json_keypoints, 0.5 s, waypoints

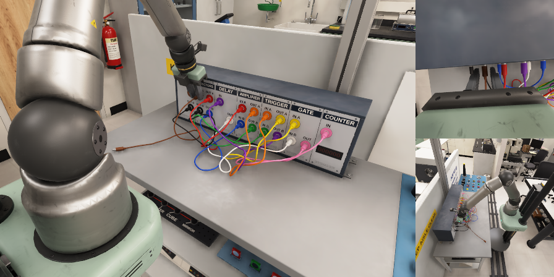R 588 199 959, 37 0 -93, 1 -100 0, 24. Base. Camera -78 -336 1306, 69 50 -53, 59 -81 1
{"arm": {"points": [543.1, 198.1, 1070.8, 587.6, 220.7, 959.5, 588.0, 176.3, 959.4]}, "base": [0.0, 0.0, 0.000]}

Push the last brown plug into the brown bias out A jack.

{"arm": {"points": [526.3, 197.1, 1092.7, 570.4, 221.3, 981.6, 572.2, 177.0, 981.5]}, "base": [0.0, 0.1, 0.000]}
